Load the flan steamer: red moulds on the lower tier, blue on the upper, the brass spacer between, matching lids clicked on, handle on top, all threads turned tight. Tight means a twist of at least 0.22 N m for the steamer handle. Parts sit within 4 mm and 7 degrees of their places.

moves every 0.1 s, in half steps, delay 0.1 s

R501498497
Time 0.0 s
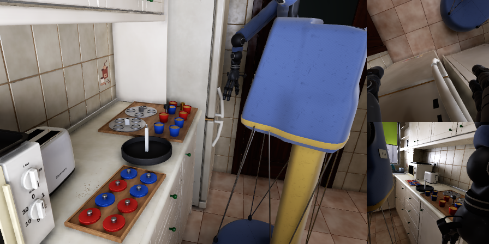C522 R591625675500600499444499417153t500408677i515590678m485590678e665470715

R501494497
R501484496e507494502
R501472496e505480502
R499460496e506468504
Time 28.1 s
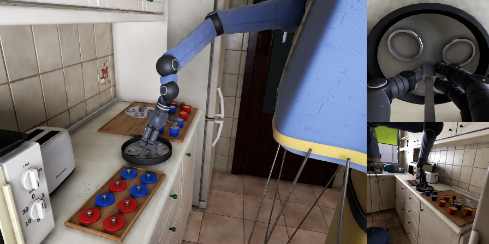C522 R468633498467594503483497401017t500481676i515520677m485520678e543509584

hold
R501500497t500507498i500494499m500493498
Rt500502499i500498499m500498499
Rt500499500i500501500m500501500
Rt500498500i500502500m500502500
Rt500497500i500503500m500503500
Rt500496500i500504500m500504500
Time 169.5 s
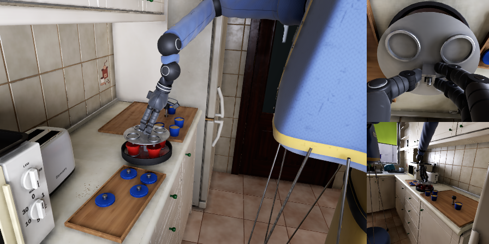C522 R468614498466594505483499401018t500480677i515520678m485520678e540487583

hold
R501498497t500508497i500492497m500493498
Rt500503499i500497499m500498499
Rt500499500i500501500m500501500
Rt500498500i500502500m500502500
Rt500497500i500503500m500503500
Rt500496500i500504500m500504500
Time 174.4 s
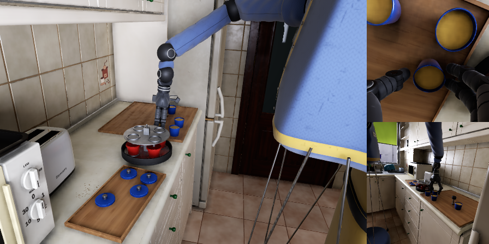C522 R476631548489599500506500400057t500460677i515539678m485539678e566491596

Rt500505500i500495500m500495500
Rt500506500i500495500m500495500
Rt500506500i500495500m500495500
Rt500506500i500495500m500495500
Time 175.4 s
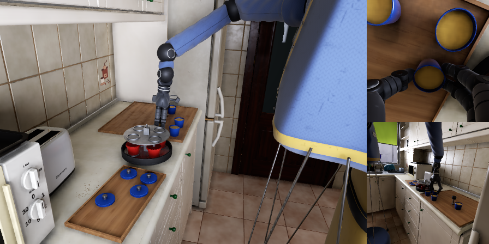C522 R476631548489599500506500400043t500467677i515533678m485533678e566491596

Rt500512497m500490498
hold
hold
R501480497e497490499
R501460497
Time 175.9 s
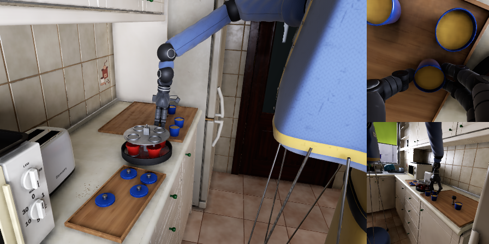C522 R476631548489599500506500400043t500468676i515532678m485533678e566490596

R499430496
R499410492
R491396475e501448496
R487400456e488446491
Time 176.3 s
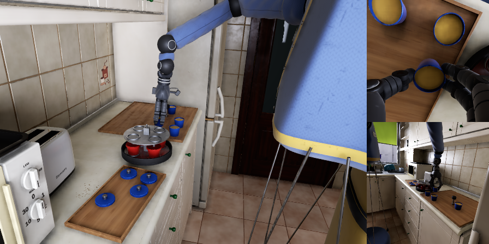C522 R476617547489599500506500400043t500468677i515532678m485533678e568481597

R476416432502496499500e461458480
R467436412499490498500e441472472
R462460399499488498500e425478463
R461472395500490500500
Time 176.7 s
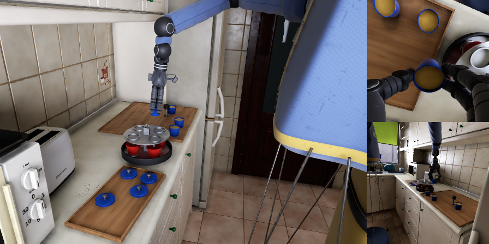C522 R469601530489599499512501401043t500468677i515532678m485533678e557473591

R462478392500492500500
R464478392500492500500e419492452
R464478392500490500500e421492449
R462478392498490501500e424492446
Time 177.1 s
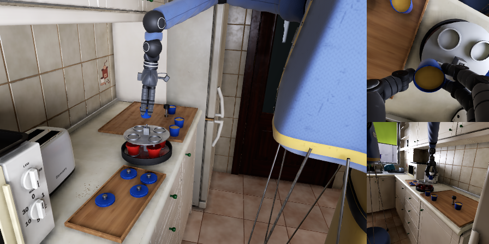C522 R461597509489599499518501402043t500468677i515532678m485533678e540470581

R464484398498490501500e428498445
R468490409500490500500e435500449
R480502437e456508465
R489510463498496501500
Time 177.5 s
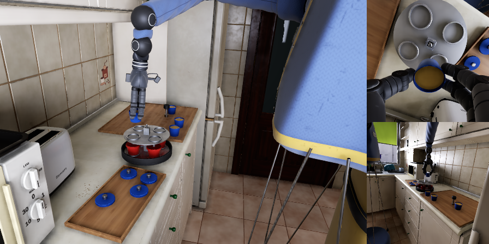C522 R455595492490599499524501403043t500468677i515532678m485533678e526469570

R497508486
hold
hold
hold
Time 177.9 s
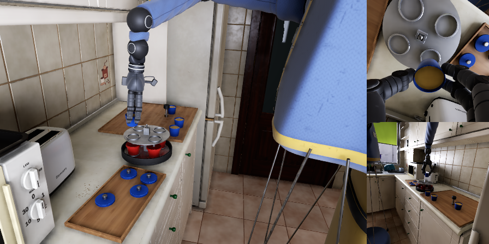C522 R454597489490599498525500403043t500468677i515532678m485533678e525471569

R504510492
R506524492
R506540494
R504546494
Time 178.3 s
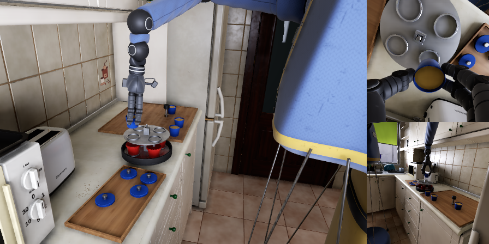C522 R455602488490599497525500403043t500468677i515532678m485533678e524474569

R505542496
R503532497
R501520497e494512496
R502514495e494506494
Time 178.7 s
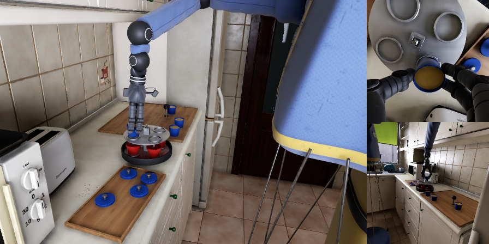C522 R455609488490599497525500403043t500468677i515532678m485533678e523479569

R502506495e497508497
hold
hold
hold
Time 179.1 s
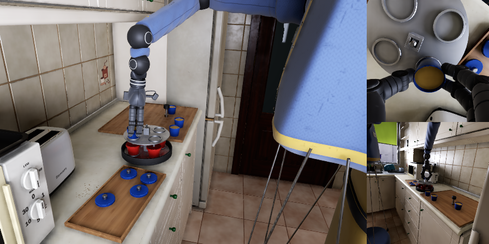C522 R455611488490599498525500403043t500468677i515532678m485533678e522480568

hold
hold
R498496501
R497494503
R496494506502500499500
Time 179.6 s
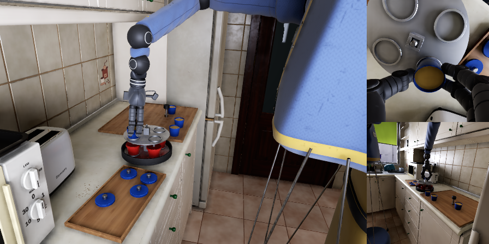C522 R455611489490599497525500403043t500468677i515532678m485533678e523479569

R497496503
R498496501
hold
R501498497
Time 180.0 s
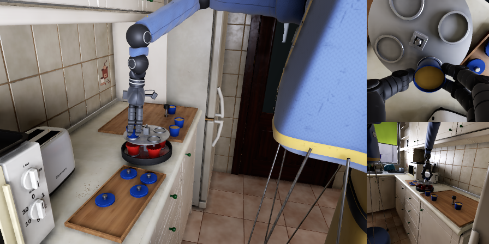C522 R454610490490599498525501403043t500468677i515532678m485533678e523479569

R502500495
hold
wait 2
R501498497t500506499i500495499m500495499
Rt500501500i500499500m500499500
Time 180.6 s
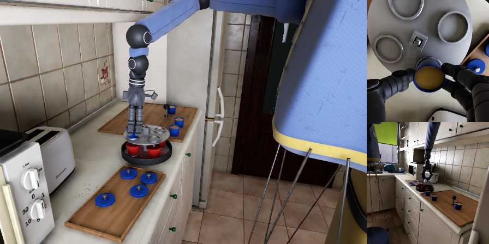C522 R454611489490599498525501403043t500468677i515532678m485533678e522479568

Rt500499500i500502500m500502500
Rt500497500i500503500m500503500
Rt500496500i500504500m500504500
Rt500491500i500508500m500508500
Rt500492500
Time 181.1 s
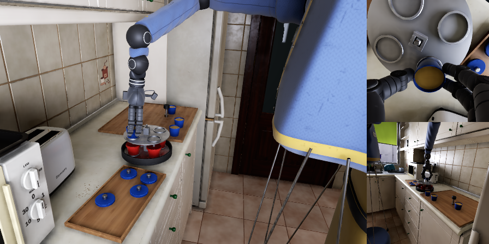C522 R454611489490599498525501403053t500462677i515537678m485538678e522479568

Rm500505500
hold
hold
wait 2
R501488497
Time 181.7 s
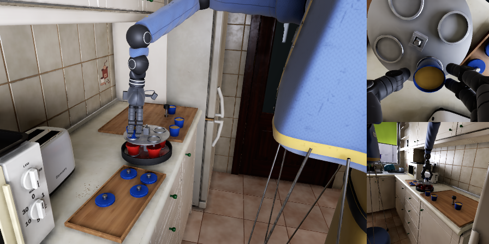C522 R454611489490599498525501403063t500457677i515542678m485542678e522479568

R501474497
R508454504
R518436515
R532440537500508500500e549466536
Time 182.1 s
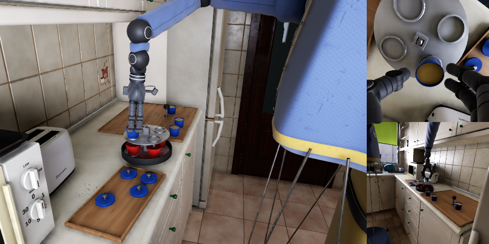C522 R456603491490599498525501403063t500457677i515542678m485542678e526475571

R548466559500522500500e564484550
R560494574500530500500e576502558
R567512580499528498500e580514559
R567520582499526498500e584518557
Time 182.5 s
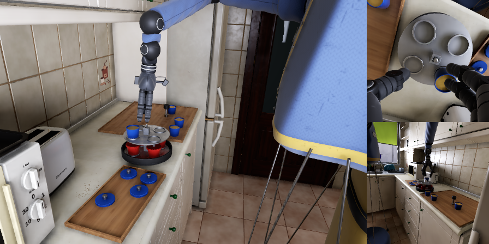C522 R469601508489599500505500400063t500457677i515542678m485542678e541473582

R567522580500526500500e587518554
R568522578502526499500
R568520580502526499500
R568522580502526499500
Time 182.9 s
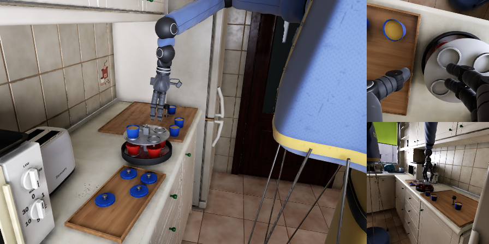C522 R483605526489599502486500401063t500457677i515542678m485542678e559477593

R567526580500528500500e592522540
R559534572500528500500e584522534
R548542559502526499500e561528523
R535546539502520499500e539532514
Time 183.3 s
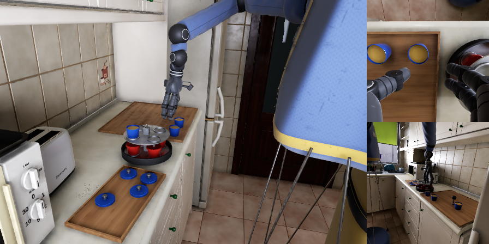C522 R493612539490599503469500405063t500457677i515542678m485542678e576481600

R517540517502514499500e517530507
R506524504e503518503
R501510497e498508501
hold
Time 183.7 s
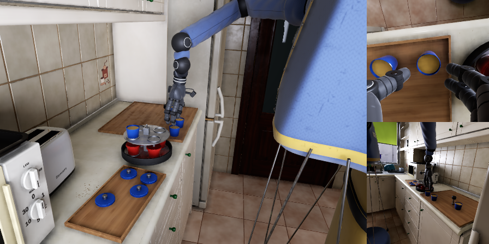C522 R495618542490599504463501407063t500457677i515542678m485542678e577485600

hold
hold
hold
R503512497498502501500
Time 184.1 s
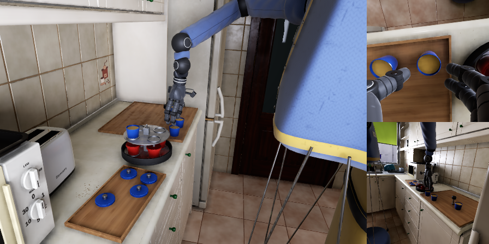C522 R495619542490599504463501407063t500457677i515542678m485542678e577485600

R503530497
R505546496
R503550497
R503542497
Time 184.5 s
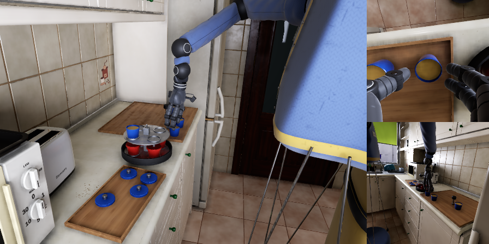C522 R496628542491599504463500407063t500457677i515542678m485542678e576490600

R503526497e496514501
R501510497
hold
hold
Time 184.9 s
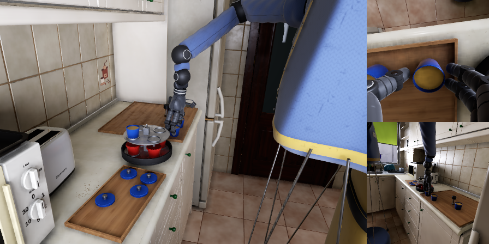C522 R496631542490599504463500407063t500457677i515542678m485542678e575492600

hold
Rt500505500i500496500m500496500
Ri500495500m500495500
Rt500505500i500495500m500495500
Rt500506500i500495500m500495500
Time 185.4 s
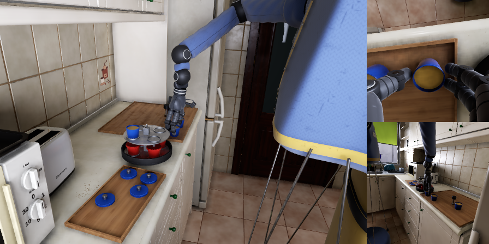C522 R496632542490599504463500407054t500461677i515538678m485538678e575492600

Rt500506500i500495500m500495500
Rt500506500i500495500m500495500
Rt500506500i500495500m500495500
Rt500501500i500499500m500494500
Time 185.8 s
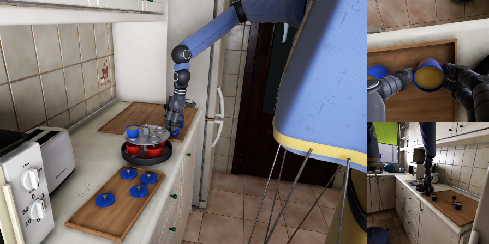C522 R496632542490599504463500407045t500466677i515534679m485533679e575492600

Rt500504499i500497499m500497499
Rt500508497i500494498m500495498
Rt500514496i500491498m500492498
Ri500491498m500491498
Ri500490498
Rm500490498
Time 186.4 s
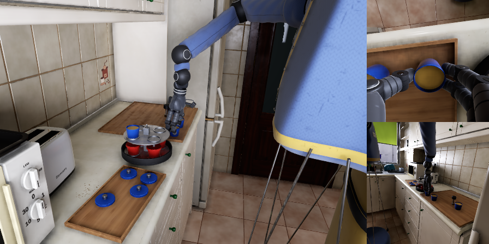C522 R496632542490599504463500407043t500468677i515533678m485533678e575492600

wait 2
R501482497
R501464497
R498440494
R494422489e511462502
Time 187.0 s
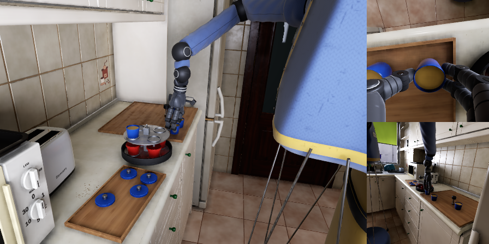C522 R496626541490599504463500407043t500468677i515533678m485533678e577489600

R478412480500504500500e490454495
R460414465500510500500e468456488
R440428451500518500500e439464477
R431446442499522498500e421476468
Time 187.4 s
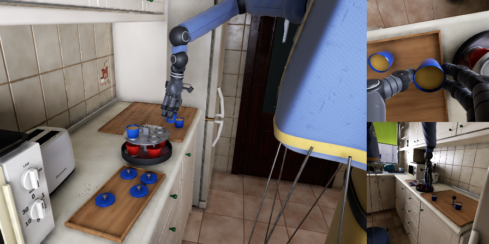C522 R489609536490599504456499410043t500468677i515533678m485533678e570480598

R425456437499524498500e407480459
R424466436500524500500e408486456
R424470436502524499500e409486453
R426470435500522500500e415488451
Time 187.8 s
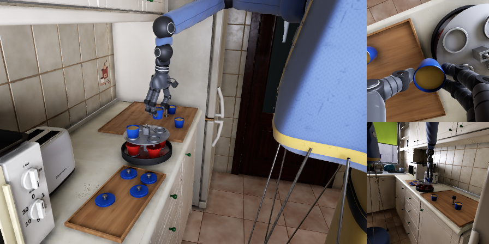C522 R470601521492599506440500420043t500468677i515533678m485533678e550476588

R432470439500522500500
R439474447501518502500
R456480460501514502500
R472486474501508502500
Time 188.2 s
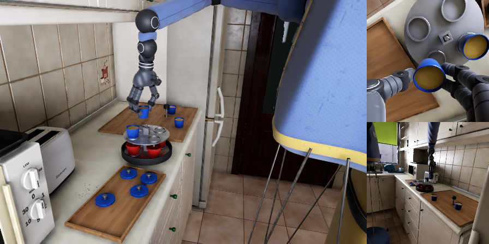C522 R460597513493599507431500428043t500468677i515533678m485533678e536474579

R486492486
hold
R503496497500500500500
hold
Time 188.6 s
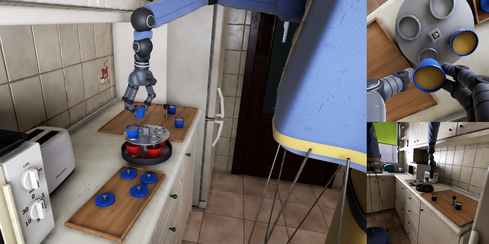C522 R458597511492599507430500429043t500468677i515533678m485533678e534474577

R501498496
R501510496
R503522497
R505538496500502500500e496524501
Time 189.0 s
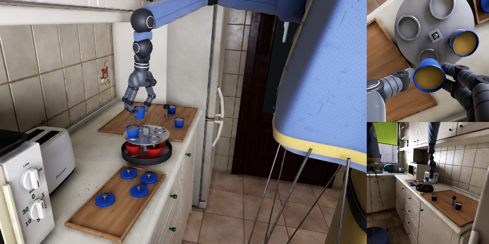C522 R458599511493599507430500429043t500468677i515533678m485533678e534475577

R505548496e490528495
R504544494
R502534495
R501520497
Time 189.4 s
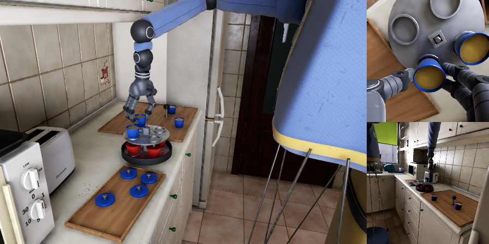C522 R458608511493599507429500429043t500468677i515533678m485533678e532480577

R503516497
hold
hold
R501496497
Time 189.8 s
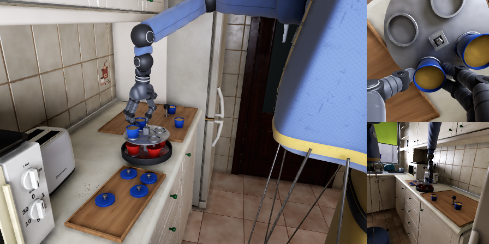C522 R459611511493599507429500429043t500468677i515533678m485533678e532482577

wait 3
Rt500506499i500495499m500495499
Rt500501500i500499500m500499500
Rt500498500i500502500m500502500
Rt500497500i500503500m500503500
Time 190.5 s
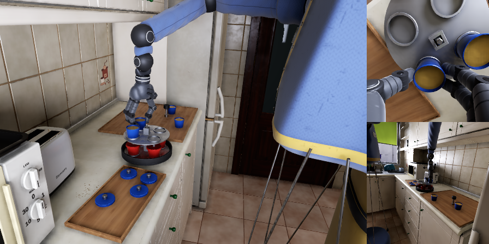C522 R459611511492599507429500429045t500466677i515534678m485534678e532482577

Rt500497500i500504500m500504500
Rt500491500i500508500m500508500
Rt500491500
Rm500505500
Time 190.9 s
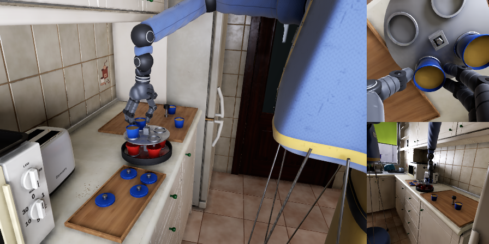C522 R459611511492599507429500429059t500459677i515540678m485541678e532482577

hold
hold
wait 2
R501488497
R501474497
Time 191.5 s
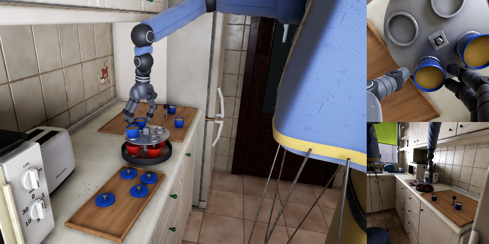C522 R459610511492599507429500429064t500456677i515542678m485542678e532482577

R506454504
R517438519499498498500
R534444543499494498500e554466534
R554472568499490496500e577482549
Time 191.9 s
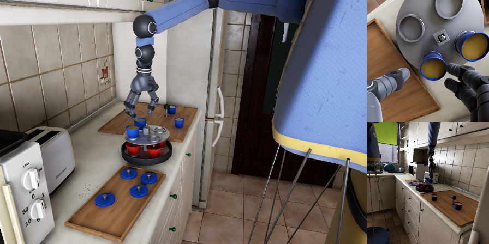C522 R462600515493600507431500428064t500456677i515542678m485542678e539475581

R565502583497486497500e592502557
R566520585496486495500e594516556
R564526586498486494500e589520549
R565528583499488496500e590520545
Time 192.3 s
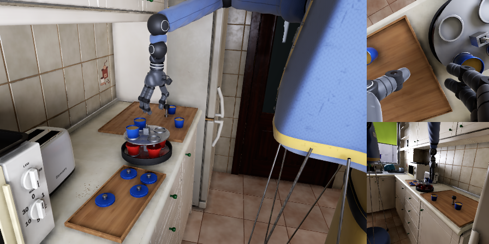C522 R477604536495600503439500421064t500456677i515542678m485542678e558477592

R565528581499488496500e588518539
R565526583499488496500e586516533
R565526583499488496500e585518530
R565526583499488496500e584516528
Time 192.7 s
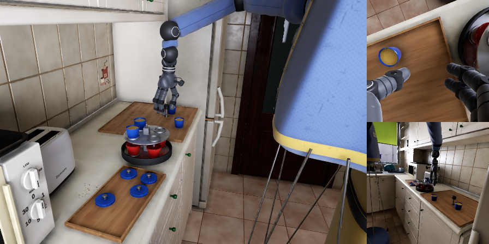C522 R488609551497600501445500416064t500456677i515542678m485542678e576480600

R562528580499486496500
R558530573499486496500
R545532554499490496500
R526528531501494497500
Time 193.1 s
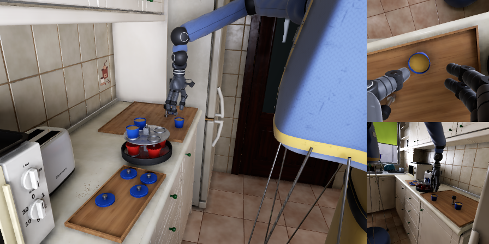C522 R500616567500600499453499412064t500456677i515542678m485542678e591483604

R511518513
R504506501
hold
R501496496500500500500
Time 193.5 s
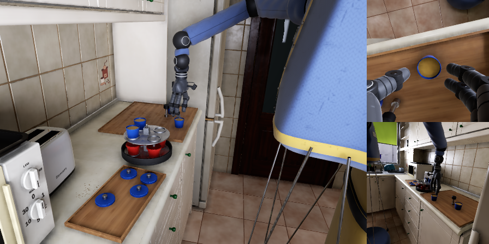C522 R501619569500600500454500411064t500456677i515542678m485542678e592485604

R501496497
hold
R501504497
R499520496
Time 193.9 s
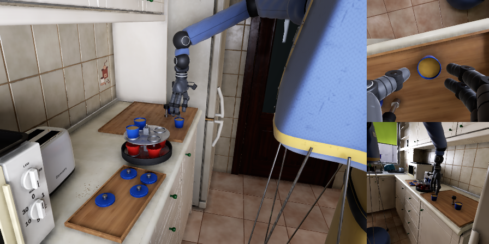C522 R502619569500600500454500411064t500456677i515542678m485542678e592485604

R499536498e484516497
R499548498e487520498
R501548497e484522497
R503534497e491518499
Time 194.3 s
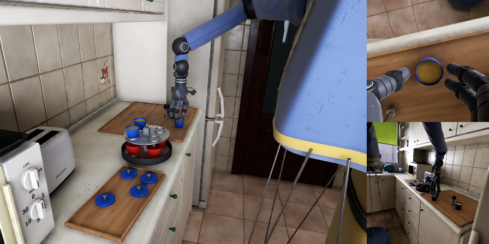C522 R501629569501600500454500411064t500456677i515542678m485542678e588489603

R501514497501498502500e498510501
R503506497
hold
hold
